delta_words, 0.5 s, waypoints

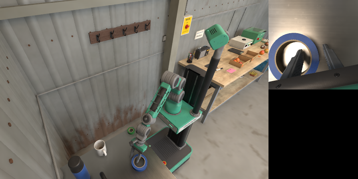R -11 1057 493, -24 92 -29, -77 0 64, 46. Camera 1075, -1 64 77, 100 1 0

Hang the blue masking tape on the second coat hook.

R right 0 tipaway 0 close 40
